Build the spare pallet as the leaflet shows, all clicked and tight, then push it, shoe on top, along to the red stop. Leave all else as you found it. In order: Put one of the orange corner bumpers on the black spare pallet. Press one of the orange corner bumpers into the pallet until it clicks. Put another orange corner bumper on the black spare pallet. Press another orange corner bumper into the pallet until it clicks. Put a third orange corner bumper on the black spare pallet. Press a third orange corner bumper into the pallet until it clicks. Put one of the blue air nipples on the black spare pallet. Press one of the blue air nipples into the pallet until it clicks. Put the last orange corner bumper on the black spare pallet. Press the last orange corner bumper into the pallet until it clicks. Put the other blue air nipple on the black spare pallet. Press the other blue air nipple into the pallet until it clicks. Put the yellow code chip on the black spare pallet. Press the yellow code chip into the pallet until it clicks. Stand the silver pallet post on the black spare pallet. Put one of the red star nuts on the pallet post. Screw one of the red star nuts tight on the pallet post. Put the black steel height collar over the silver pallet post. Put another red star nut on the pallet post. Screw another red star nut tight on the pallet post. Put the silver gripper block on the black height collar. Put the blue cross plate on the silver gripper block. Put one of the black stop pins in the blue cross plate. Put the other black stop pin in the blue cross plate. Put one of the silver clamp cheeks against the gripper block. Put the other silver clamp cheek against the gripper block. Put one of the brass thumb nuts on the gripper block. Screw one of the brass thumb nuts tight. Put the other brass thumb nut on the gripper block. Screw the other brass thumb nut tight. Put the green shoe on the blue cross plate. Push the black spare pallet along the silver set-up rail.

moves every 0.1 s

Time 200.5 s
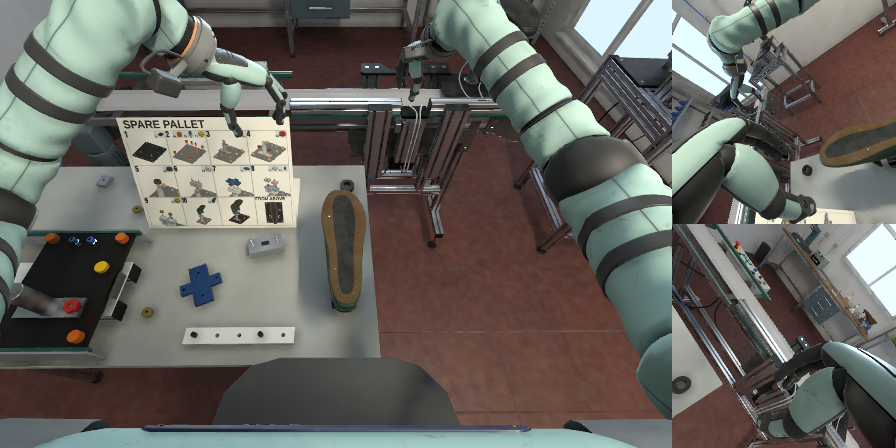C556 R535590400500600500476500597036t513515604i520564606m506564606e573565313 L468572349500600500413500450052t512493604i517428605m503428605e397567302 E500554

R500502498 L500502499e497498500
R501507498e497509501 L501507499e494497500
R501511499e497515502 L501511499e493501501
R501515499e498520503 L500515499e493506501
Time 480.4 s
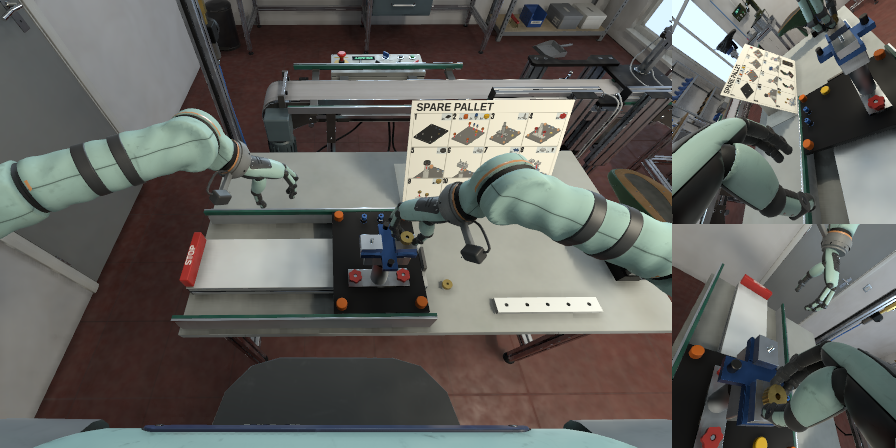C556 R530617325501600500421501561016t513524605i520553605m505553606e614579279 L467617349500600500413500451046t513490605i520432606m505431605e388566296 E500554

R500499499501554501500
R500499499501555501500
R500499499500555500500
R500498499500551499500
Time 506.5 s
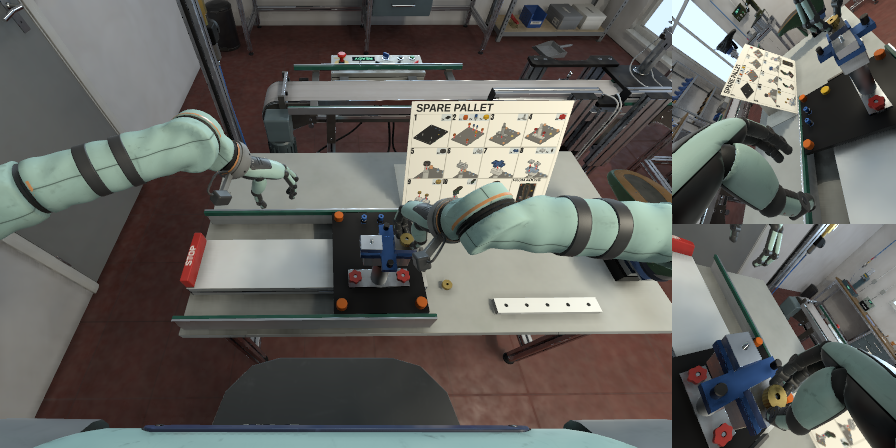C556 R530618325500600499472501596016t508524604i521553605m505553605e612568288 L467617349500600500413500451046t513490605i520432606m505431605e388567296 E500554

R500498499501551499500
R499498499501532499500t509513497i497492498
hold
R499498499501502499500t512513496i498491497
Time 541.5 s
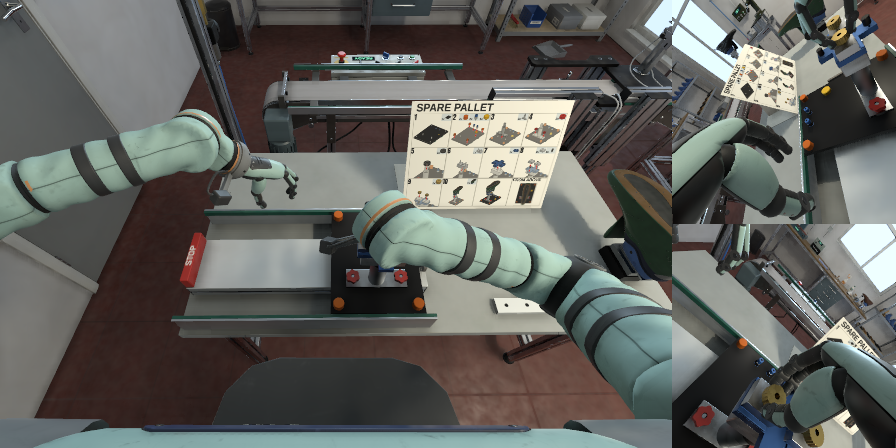C556 R513617325500600500511500599016t513524604i521553606m505554605e580599292 L467617349500600500413500451046t513490605i520432606m505431605e388566296 E500554

Rt502511497i498493498
Rt501505499i499497499m500498499
R501499499500498500500t499500500i501500500m500501500
R501499499499482500500t499499500i500501500m500501500
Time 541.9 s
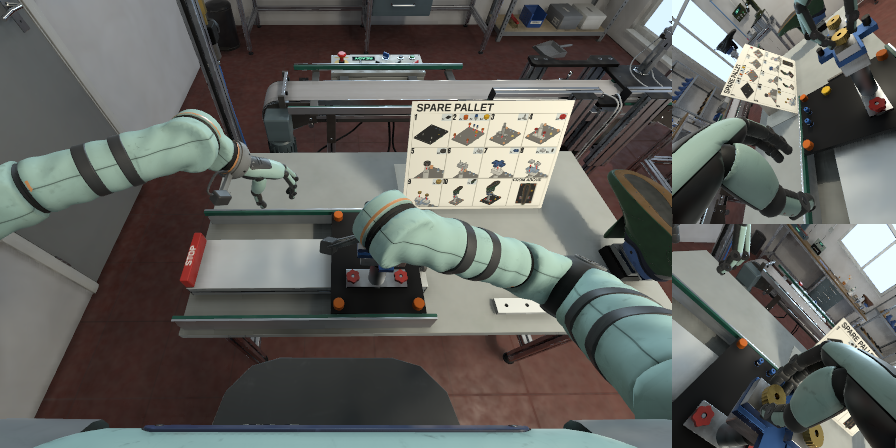C556 R513617325500600500509500600018t514523605i521554606m506554605e581599292 L467617349500600500413500451046t513490605i520432606m505431605e388567296 E500554

R501499498499461500500t500499500i500502500m500502500
R501499499500449500500t500498500i500502500m500502500
R501498499501445501500t500496500i500503500m500504500
R501497499500445501500t499494500i499508499m500506500
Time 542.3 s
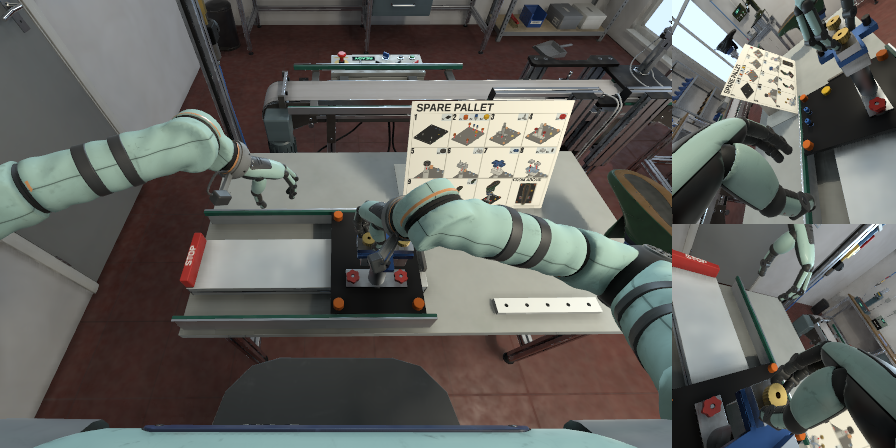C556 R513617325502600500443501582023t513521605i521557606m506557605e597589291 L467617349500600500413500451046t513490605i520432606m505431605e388567296 E500554

R500497500500446501500t499496500i499506499m500505500
R500498500500446501500i499503499e509482505
R500498500499446501500
R500498500499446501500e487491517
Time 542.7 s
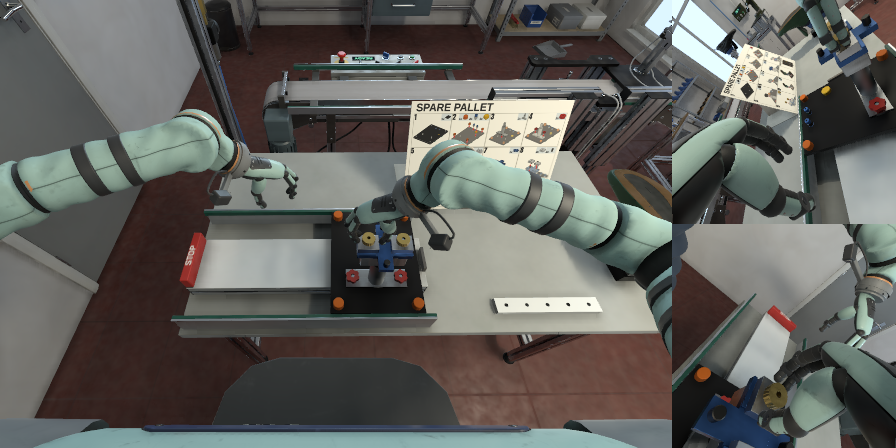C556 R513617325502600501401502513032t513517605i520562605m506562605e601580293 L467617349500600500413500451046t513490605i520432606m505431605e388566296 E500554

R500498500499446501500
R499498499499445500500
R499498499499445500500t500503500m500499500
R499498498499446500500t500507500i500496500m500495500
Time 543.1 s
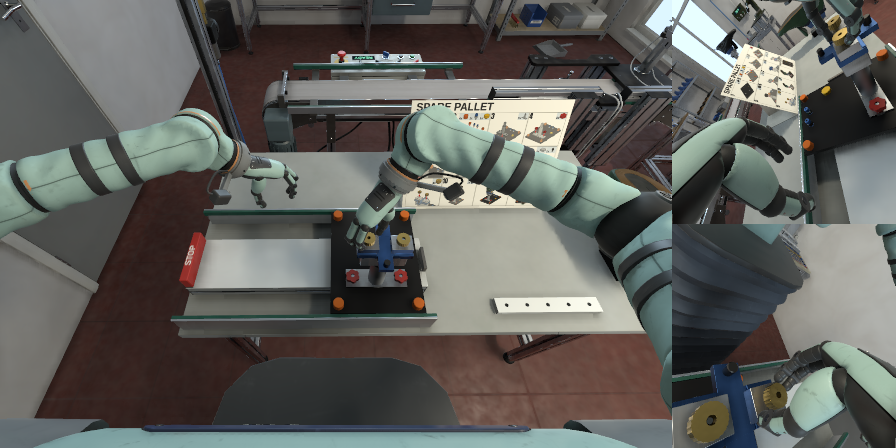C556 R513617325500600500424500435032t513517605i520562605m506562605e590576303 L467617349500600500413500451046t513490605i520432606m505431605e388566296 E500554

R500498498500447500500
R500498499500463499500t500506500i500496500m500495500
R500498499500487499500t500505500i500496500m500495500
R501498498500515500500t500500499i500496500m500495500
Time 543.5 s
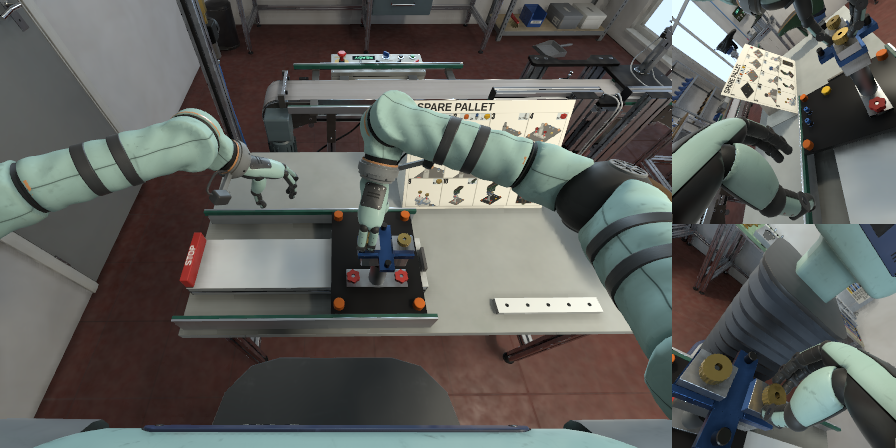C556 R513616325500600500467500406021t513523605i520558605m506557605e579571309 L468617349500600500413500451046t513490605i520432606m505431605e388566295 E500554

R501499498500539500500i500496501m500499500e526515484
R502499499500550500500t500500499i500496500
R502499499500554500500t501508499i500499500m500497499
R501499499501554501500t502514497i499497498m499493497
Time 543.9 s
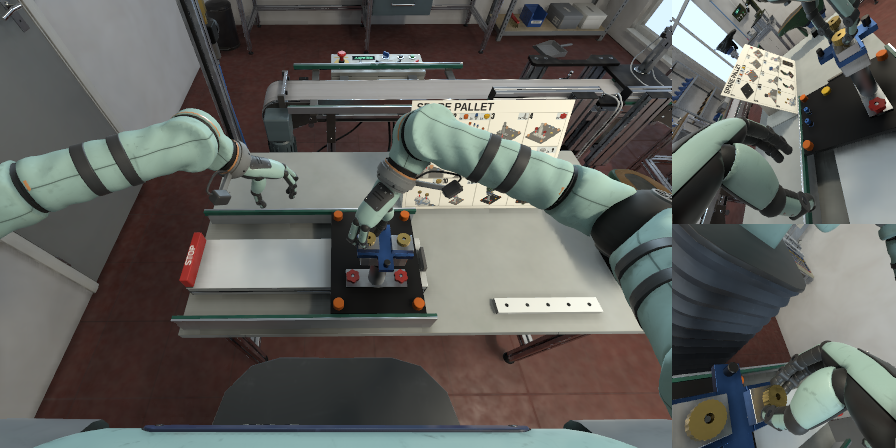C556 R513616325501600500414501449019t512523604i520554606m506556606e592576301 L467617349500600500413500451046t513490605i520432606m505431605e388566296 E500554

R500499500501554501500t502519494i499494497m499490496e529508475
R500499500500554501500i499493497
R500498499500554501500t501516495i499492498e515508483
R500498499501554501500
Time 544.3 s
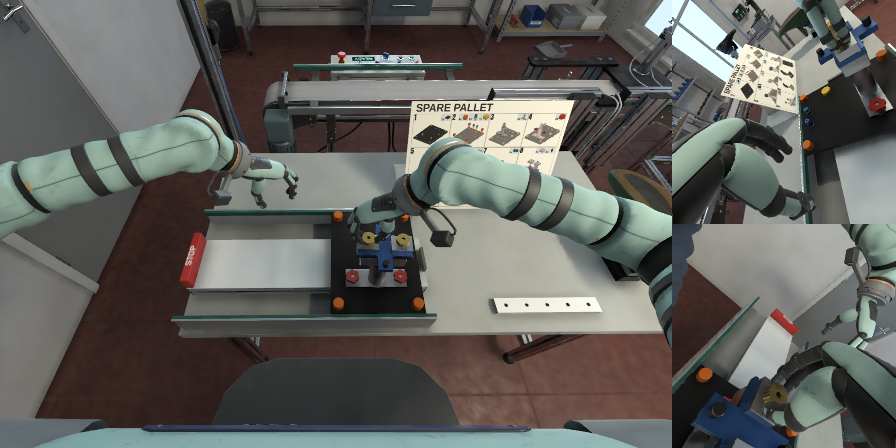C556 R513617325501600500404501530016t513526604i521555605m505555605e602580293 L467617349500600500413500451046t513490605i520432606m505431605e388567296 E500554

R500498499501554501500
R500498499500554501500
R500499500500554501500e471522507
R500499500501554500500
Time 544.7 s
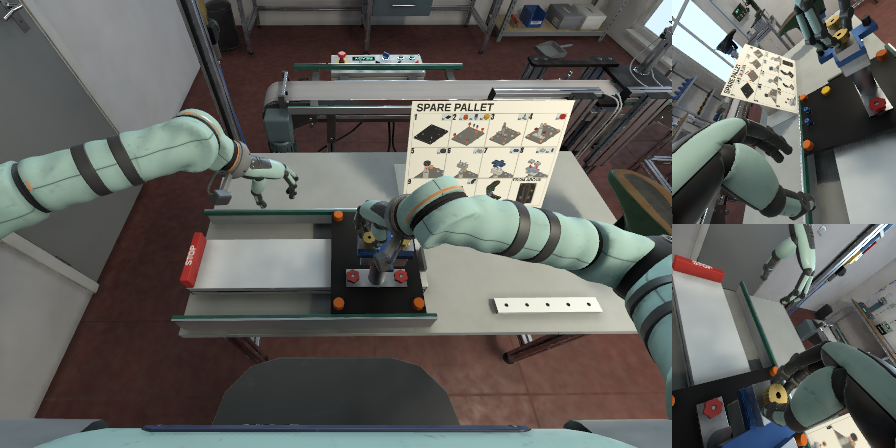C556 R513617325500600499448501586016t513526604i521554605m505555605e596587293 L467617349500600500413500451046t513490605i520432606m505431605e388566296 E500554

R501499499500554499500
R500498500501537499500
R500498500501514498500
R502498500500503499500
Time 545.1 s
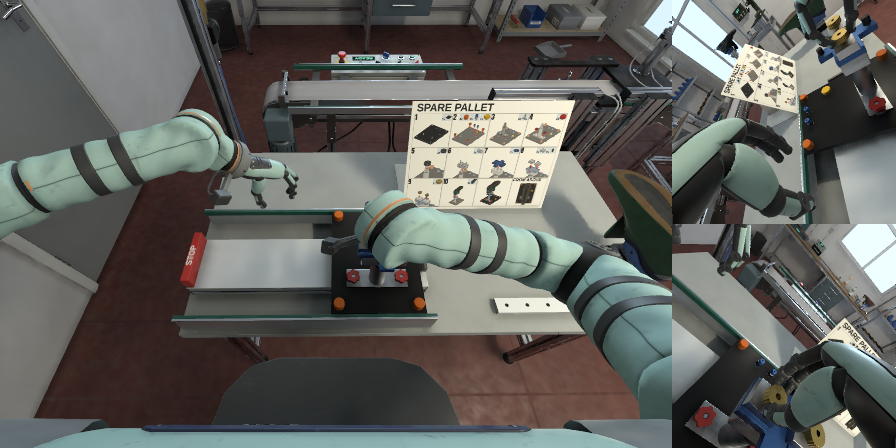C556 R513617325499600500510500599016t512525604i520554605m505555605e583594295 L468617349500600500413500451046t513490605i520432606m505431605e389566296 E500554

hold
R501499499500500499500t502515495i498495498m500493497
R501499500500499499500t500507498i499498499m500497499
R501499500500498499500t499500500i501500500m500501500
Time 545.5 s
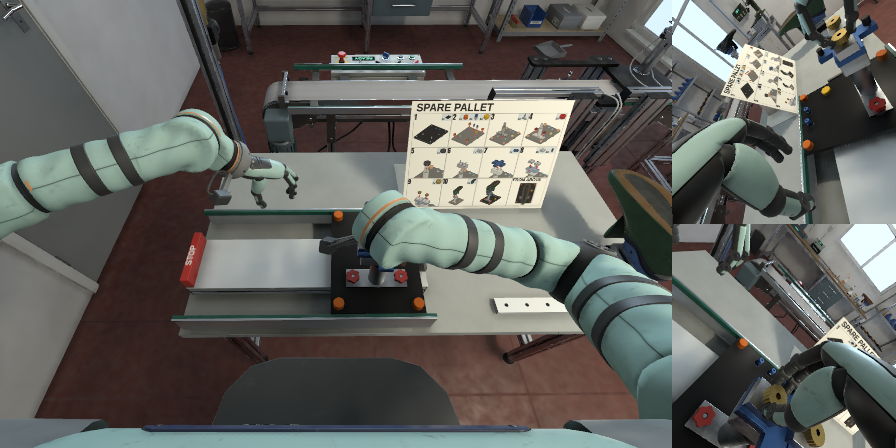C556 R513617325500600500510500599017t512524604i520554605m505554605e582594296 L467617349500600500413500451046t513490605i520432606m505431605e388566296 E500554

R502499499500483499500t500499500i501501500
R502499499499460499500t500499500i500502500m500502500
R502499499500448500500t500498500i500502500m500502500
R501498499500445501500t499497500i500504500m500504500
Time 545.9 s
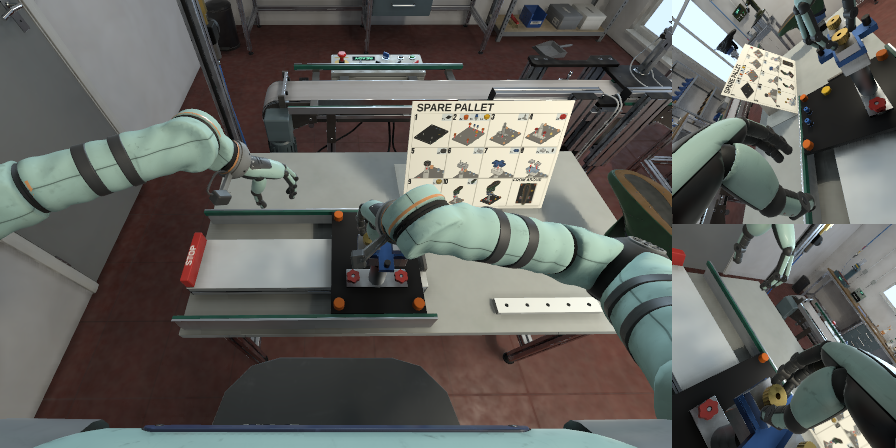C556 R513617325501600500462501592021t512522605i521556605m505556605e594588293 L468617349500600500413500451046t513490605i520432606m505431605e388566296 E500554

R501498499500445501500t500494500i500506500m500505500
R500498499500445501500t500495500i499504500
R500498500500445501500t501497500e508481505
R500498500499446501500m501501500
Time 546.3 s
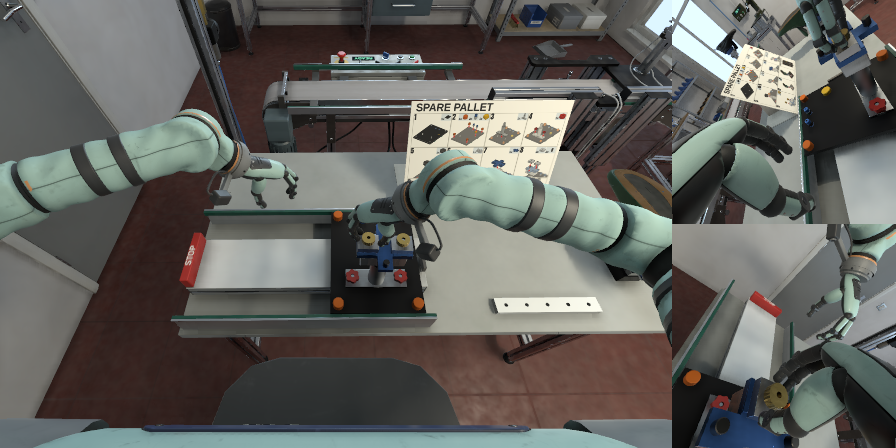C556 R513617325502600501406501533031t512517605i520561605m505561605e603578293 L467617349500600500413500451046t513490605i520432606m505431605e388566296 E500554

R500498500499446501500
R499497500499445501500e476495520
R499497499499445501500
R499498499499445500500t500502500m500499500
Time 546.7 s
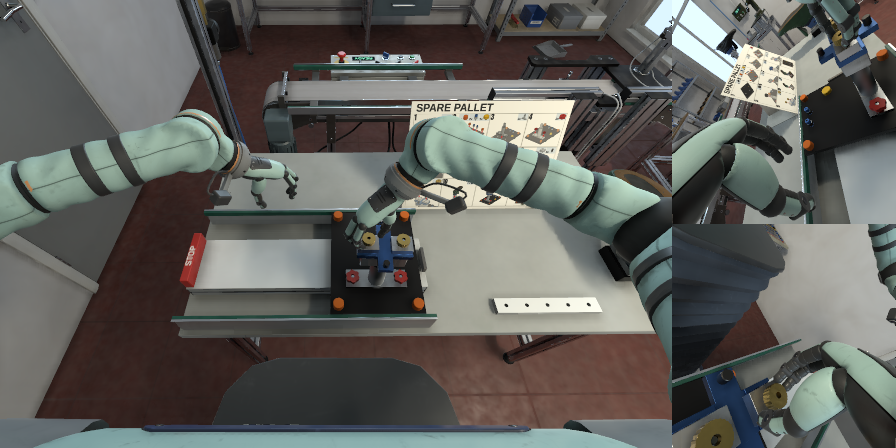C556 R513617325501600501407501462031t513517605i520561605m506562605e594575301 L467617349500600500413500451046t513490605i520432606m505431605e388566296 E500554

R499498499500445500500t500506500i500496500m500495500
R499497498500446500500
R499498499499463500500t500506500i500496500m500495500
R499498499499487500500t500505500i500496500m500495500
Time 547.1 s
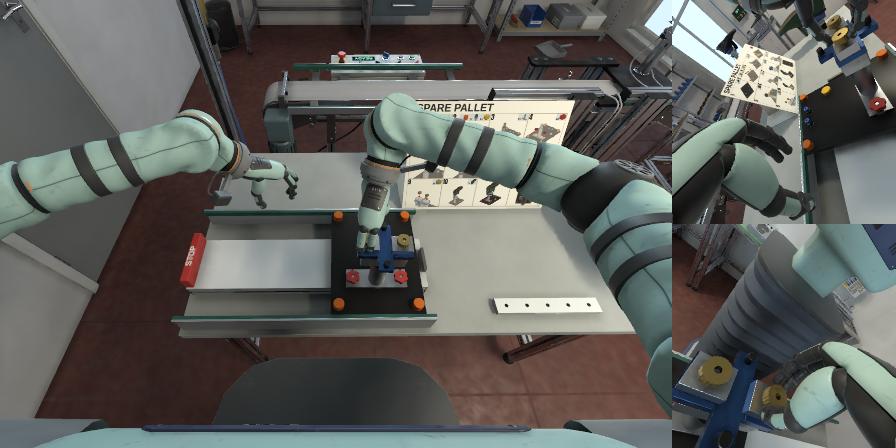C556 R513617325500600500465500406022t513522605i520557605m506557605e580571310 L468617349500600500413500451046t513490605i520432606m505431605e388567296 E500554

R501498498500515500500t500502500i500496500m500495500
R502498498501539500500t500500499i500496501m500497500
R502499498500551500500t500504499i500499500
R502499499500554500500t501511497i500498499m499496498e536513476
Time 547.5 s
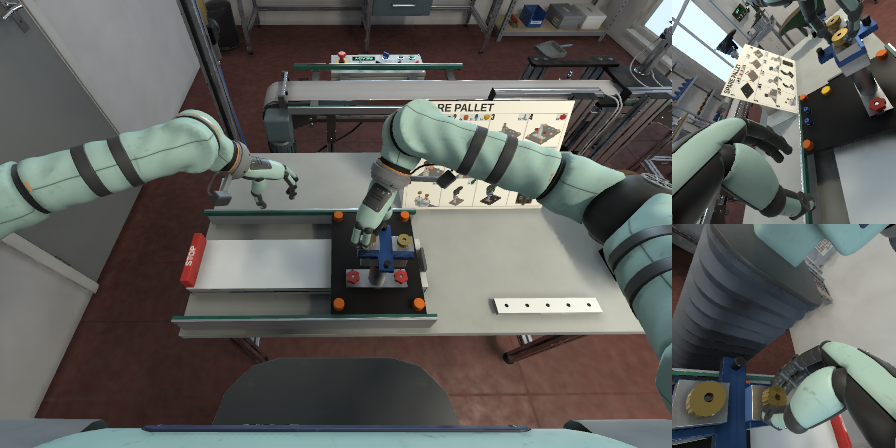C556 R513617325501600500426501433020t512522605i520554606m506555606e589573304 L467617349500600500413500451046t513490605i520432606m505431605e388567296 E500554

R501499500500554501500t502517496i499495498m499493497
R500499500500554501500t503519494i499493497m499490495
R500498499501554501500t503517495e523503481
R500498499501554501500i499492498m500490496
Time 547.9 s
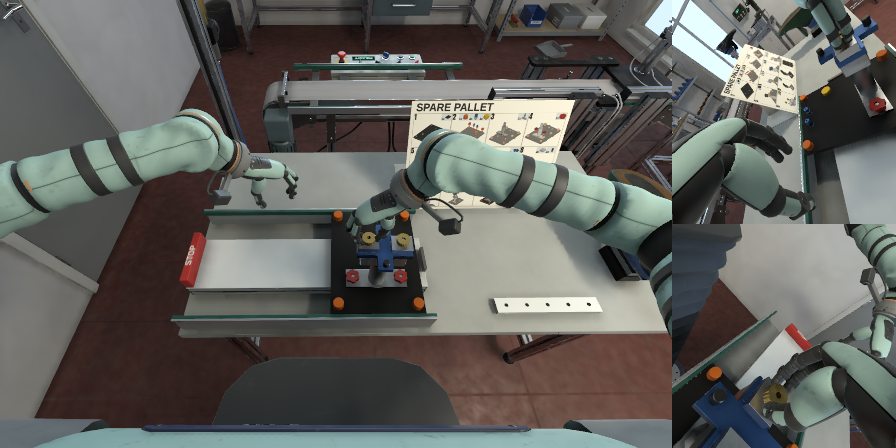C556 R513617325502600500400502509016t513525604i520555605m505555605e602576295 L467617349500600500413500451046t513490605i520432606m505431605e388566296 E500554

R500498499500554501500e504511490
R500498499501554501500t501516495
R500498499501554501500
R500498499501554501500
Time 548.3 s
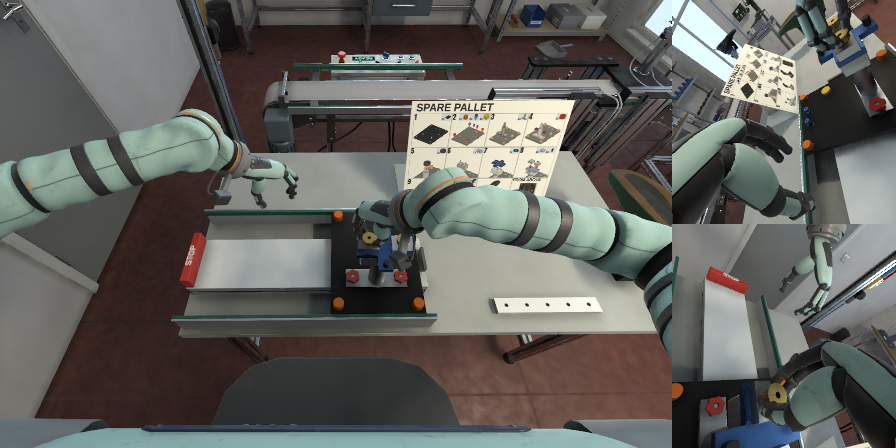C556 R513617325500600499440501580016t514525604i521555605m506554605e600582293 L467617349500600500413500451046t513490605i520432606m505431605e388566296 E500554

R500498499501554500500
R500499499500554499500
R500498500501537499500
R500497500502515499500
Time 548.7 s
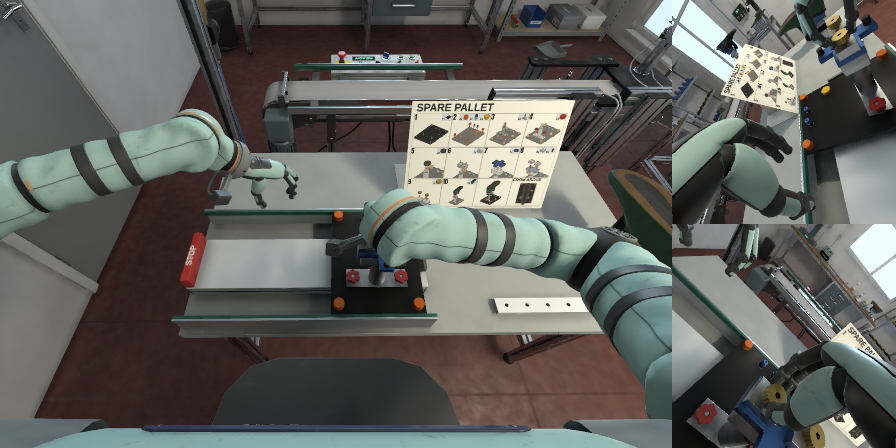C556 R513617325499600499508501600016t513525605i521554605m506554605e585590298 L468617349500600500413500451046t513490605i520432606m505431605e388566296 E500554

R501498499
hold
Rt501516495i498494498m499492497
R501498499500499499500t500507498i499497499m500496499
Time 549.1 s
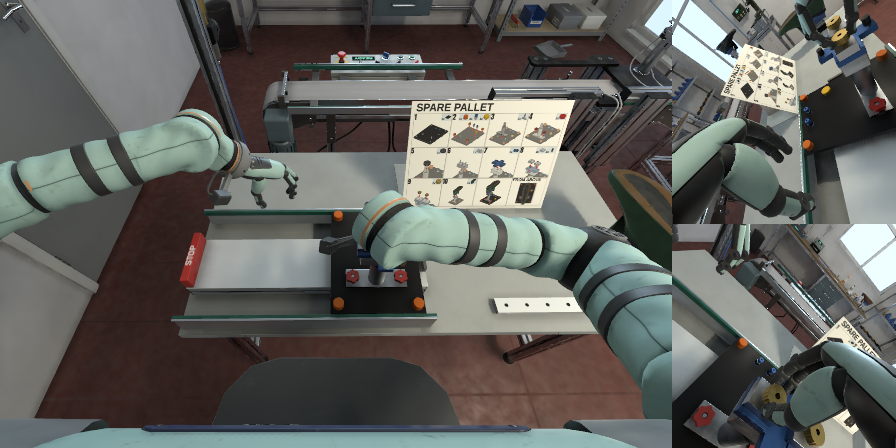C556 R513617325500600500511500599016t513525605i520554605m505554605e583590298 L467617349500600500413500451046t513490605i520432606m505431605e388566296 E500554

R501498499500498500500t500499500i500501500m500501500
R501499499500483500500
R501499499500461500500t500499500i500502500m500502500
R501498499500448500500t500498500i500502500m500502500
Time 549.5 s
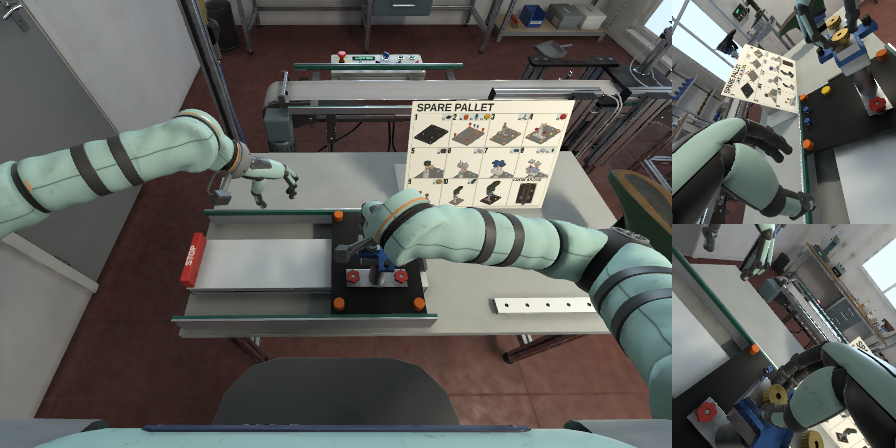C556 R513617325501600499482501598020t514523605i520556605m505556606e591588296 L468617349500600500413500451046t513490605i520432606m505431605e388566296 E500554

R502498499500445500500t500496500i500504500m500504500
R501498499500445501500t499493500i500506500m500505500
R500498499500445501500t499495500i500504500
R500498500500446501500t499498500e508482503
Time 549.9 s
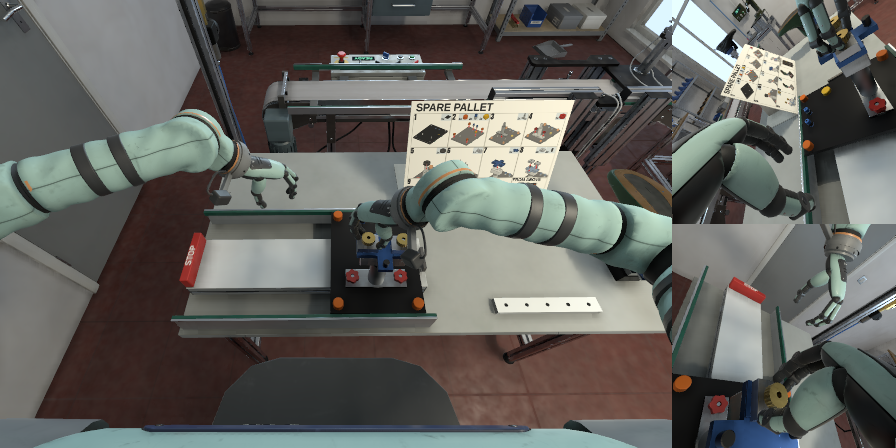C556 R513617325502600500420502560029t513518605i520560605m505560606e603577293 L467617349500600500413500451046t513490605i520432606m505431605e388566296 E500554

R500498501499446501500
R500498500499446501500
R499497499499446501500e477498519
R499498499499446501500
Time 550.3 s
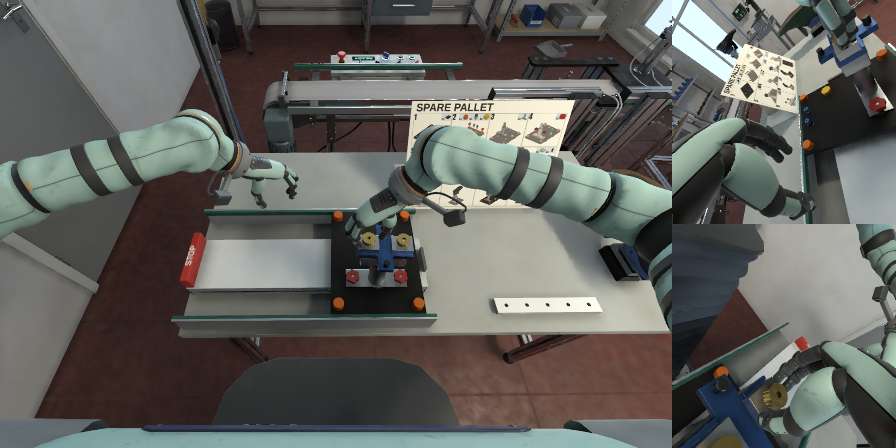C556 R513617325501600501404501472031t512517605i520561605m505561606e598573299 L467617349500600500413500451046t513490605i520432606m505431605e388566296 E500554

R499498499499445500500t500503500i500498500m500498500
R499498498499445499500t500507500i500495500m500494500
R499498498500447500500i500495500
R500497499500463500500t500506500i500494500m500494500
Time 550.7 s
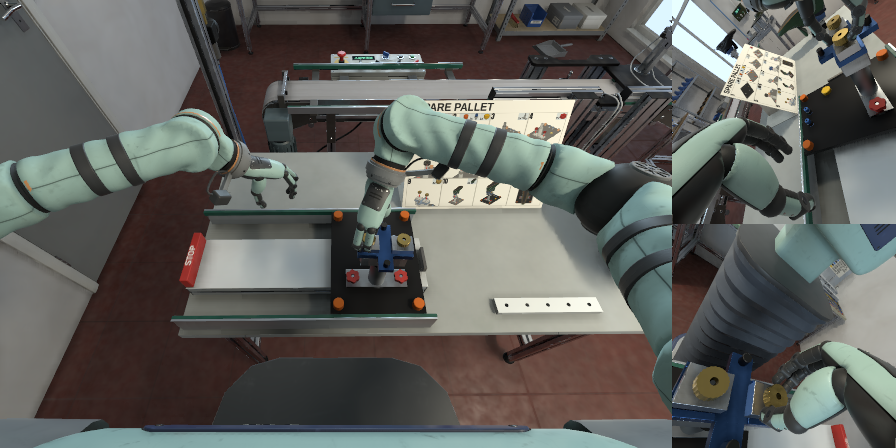C556 R513617325499600500456500410022t512522605i520557605m505557606e582570309 L467617349500600500413500451046t513490605i520432606m505431605e388566296 E500554

R500498499500487499500t500505500i500494500m500494500
R501499498500515499500t500500499i500494500m500499500
R502499498500539500500t500506498i499497499m500497498
R502499499500551500500t501514496i498496498m500495497
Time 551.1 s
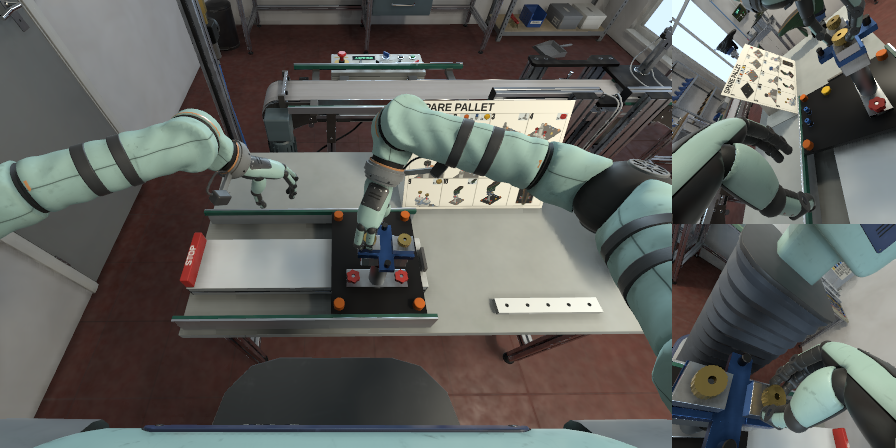C556 R513617325501600500441501419019t512522605i521553606m505555606e586570307 L468617349500600500413500451046t513490605i520432606m505431605e388566296 E500554

R501498499500553501500t503520494i498494497m500492496
R501498499500554501500
R500498499500554501500i499492498m499491497e530504477
R500498499501554501500t503516495
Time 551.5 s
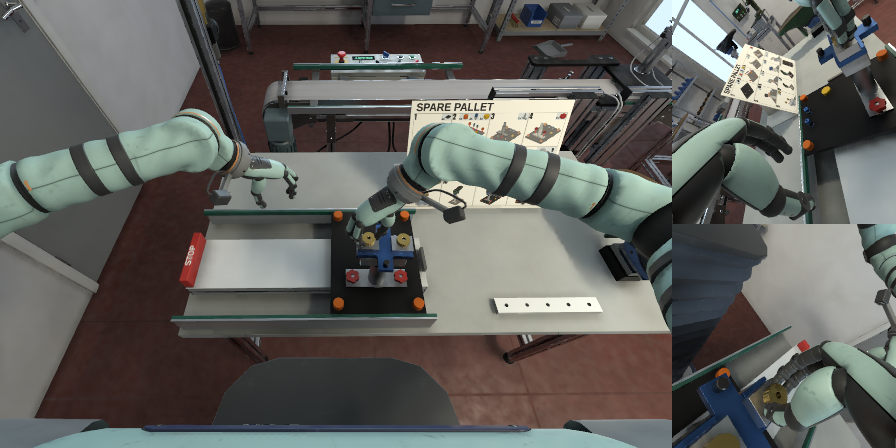C556 R513617325501600500401501488016t512525604i520555605m506555605e600573298 L467617349500600500413500451046t513490605i520432606m505431605e388566296 E500554

R500498498501554501500e515505485
R500499498500554501500
R500499499500554501500
R500498499501554500500
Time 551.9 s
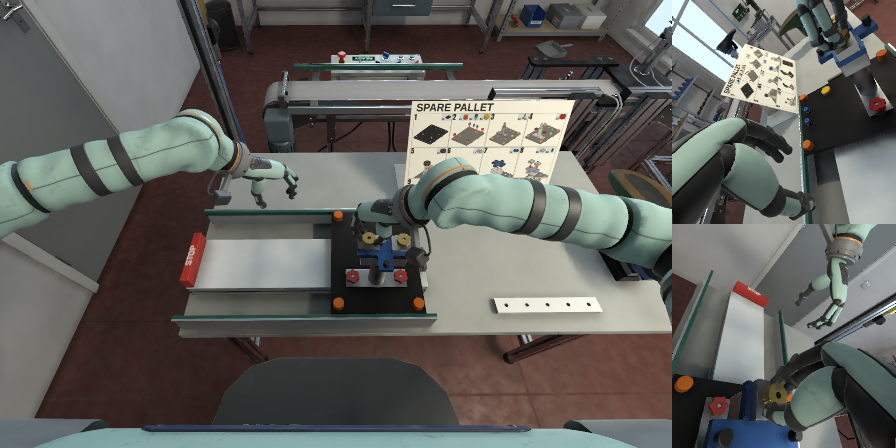C556 R513617325501600499424501565016t513525604i521554605m505554606e603577294 L467617349500600500413500451046t513490605i520432606m505431605e388567296 E500554

R500498499501554500500
R500498499501555500500
R500498499500554499500
R500498500501537499500
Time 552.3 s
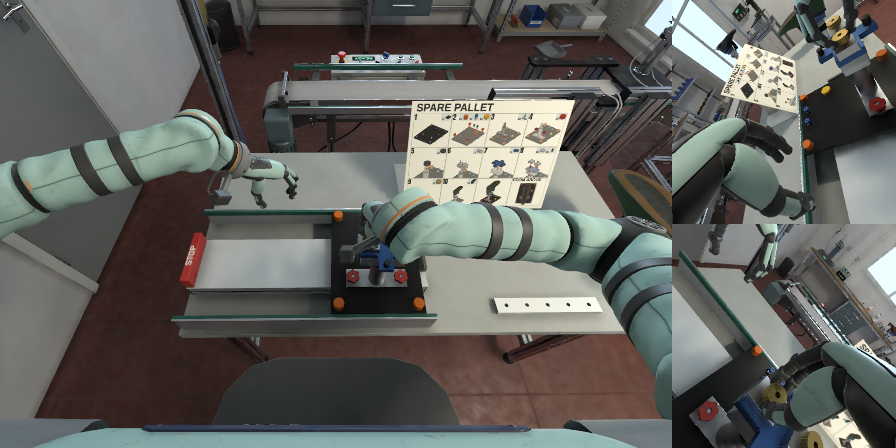C556 R513617325499600498498502600016t513525604i521555606m505554606e588585299 L467617349500600500413500451046t513490605i520432606m505431605e388566296 E500554

R500498500502515499500
hold
hold
R501498499500499499500t501515495m500493497
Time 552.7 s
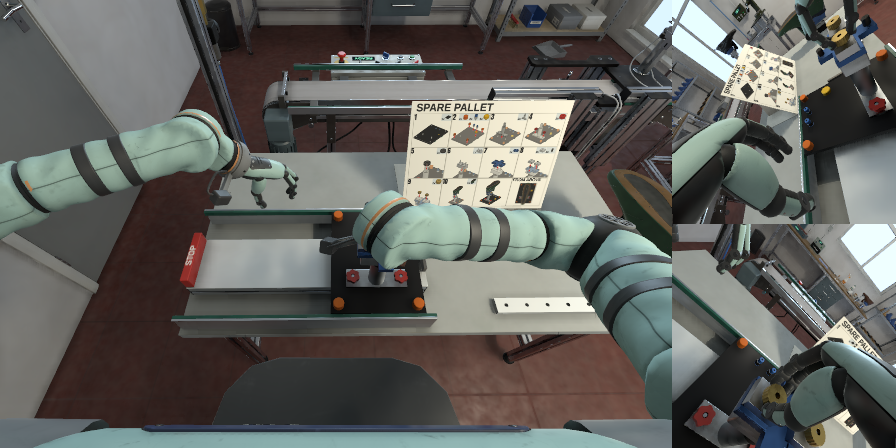C556 R513617325500600500511500599016t513525605i520554605m505554605e584586301 L467617349500600500413500451046t513490605i520432606m505431605e388566296 E500554

R501498499500495499500t500507498i499497499m500497499
R501499499500476500500t500499500i500501500m500501500
R501499499500456500500
R501498499500447500500t500499500i500502500m500502500
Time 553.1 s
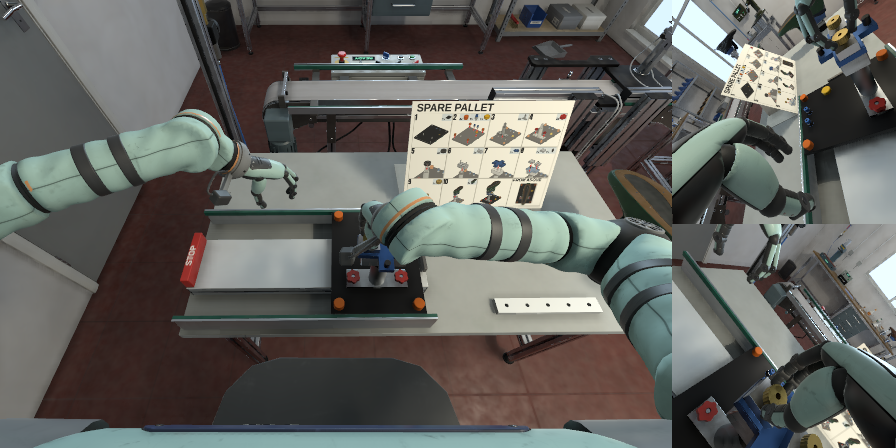C556 R513617325501600499485501599019t513523605i520555606m504555606e593584297 L468617349500600500413500451046t513490605i520432606m505431605e388566296 E500554

R501498499500445501500t500498500i500502500m500502500
R501498499500445501500t499496500i500504500m500504500
R500498499500445501500t499494500i500506500m500506500
R500498500500446501500m501505500e504484504
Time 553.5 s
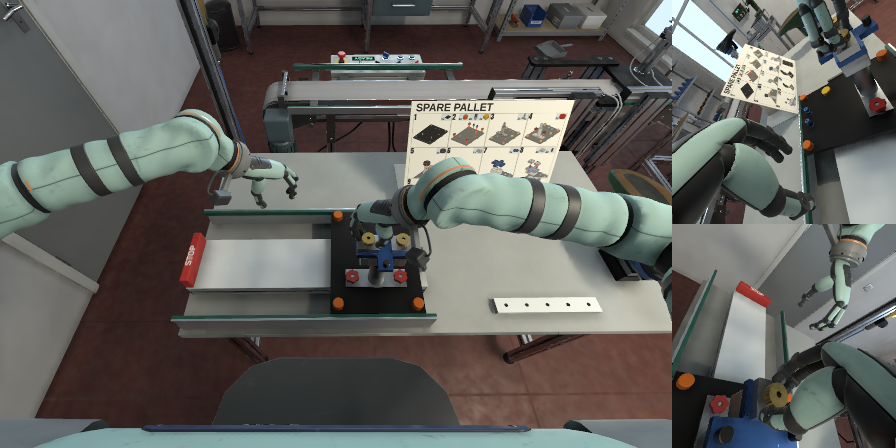C556 R513617325502600500411502546027t513520605i520559606m504559606e603573295 L467617349500600500413500451046t513490605i520432606m505431605e388566296 E500554

R500498500499446501500t500497500i500503500
R499498500499446501500
R499498499499446501500i500499500
R499498498499445500500
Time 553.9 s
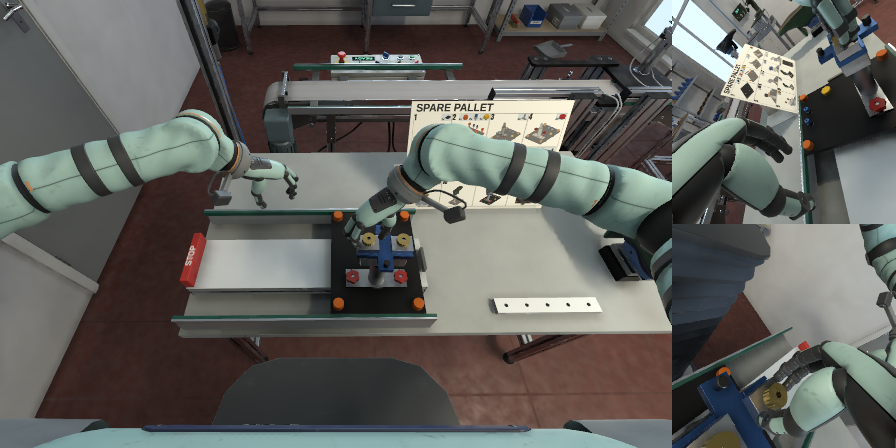C556 R513617325501600501406501466032t513517605i520562606m505562606e597571301 L467617349500600500413500451046t513490605i520432606m505431605e388567296 E500554

R500498499499445500500t500504500i500496500m500496500
R499498499499446500500t500506500i500494500m500494500
R499498498500450500500i500493500
R500498498500470499500t500505500i500493500m500494500
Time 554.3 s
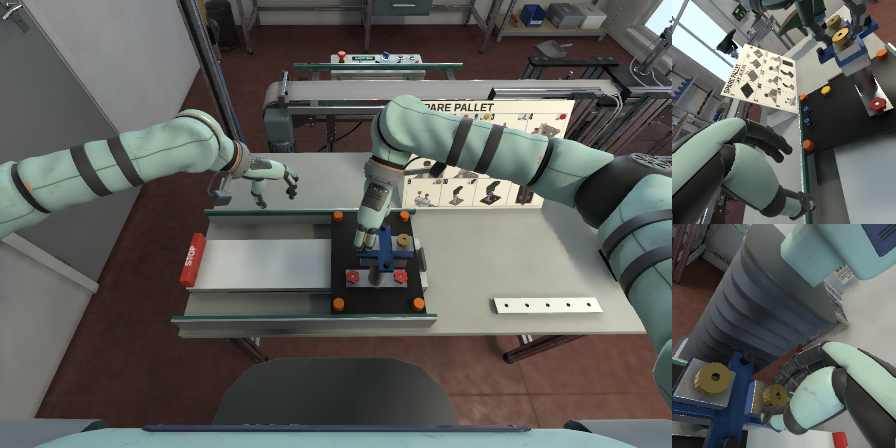C556 R513617325499600500460500409023t513521605i520557606m505557606e582568310 L467617349500600500413500451046t513490605i520432606m505431605e388566295 E500554

R500498498500495499500t500505500i500493500m500494500
R501498498500522500500i499498500m500494500
R502499499500544500500t500503499i499496499m500498499
R502499499500552500500t501509497i498494498m500496498
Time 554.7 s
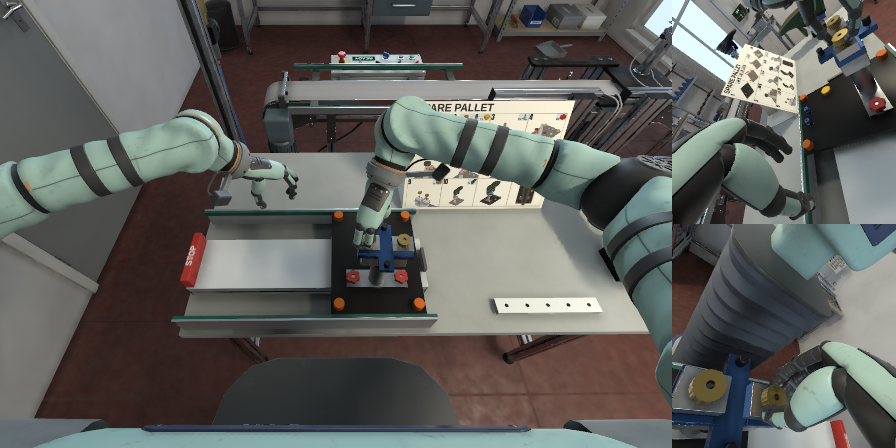C556 R513617325501600500445501417019t512522605i521554606m506554607e587569307 L468617349500600500413500451046t513490605i520432606m505431605e388566296 E500554

R502499499500554501500t502514495i499491497m500494496
R501499499500554501500t503516495m499492496e535506476
R501499499500554501500i498491497
R501498499501554501500t503514496e521500483
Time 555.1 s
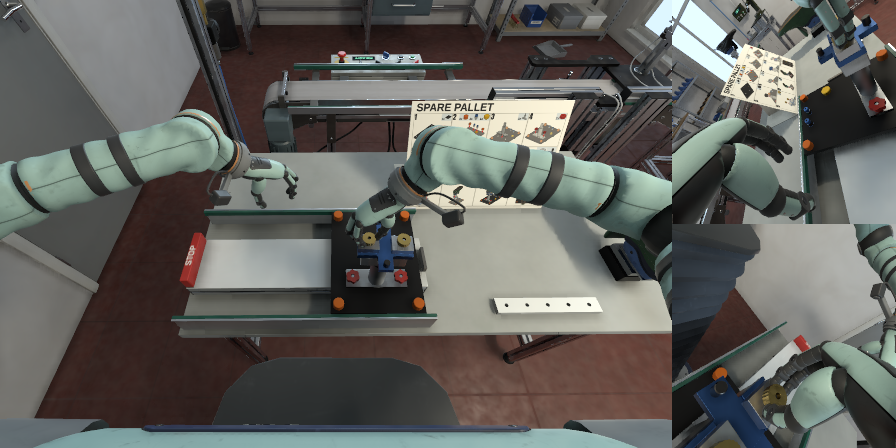C556 R513617325501600500400501495016t512524604i521553606m505554605e601570298 L467617349500600500413500451046t513490605i520432606m505431605e388566296 E500554

R501498498501554500500
R501499498500554501500
R501499499500554501500
R500498499501554501500
